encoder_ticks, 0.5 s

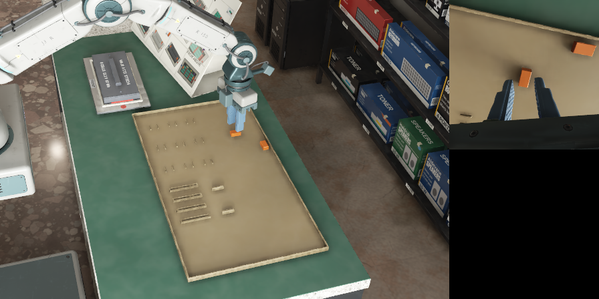R joints 9 54 9 73 -9 53 -15, 691 -44 43, 1 0 -100, 28 -96 0, 26. Torso joints 549. Base. Camera 219 -1300 1105, 25 71 -65, 95 -30 4
2155,2659,2155,2881,1944,2656,1878,26,549,0,0,2048

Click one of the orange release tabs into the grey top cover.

2127,2678,2107,2884,1987,2626,2048,26,549,0,0,2048
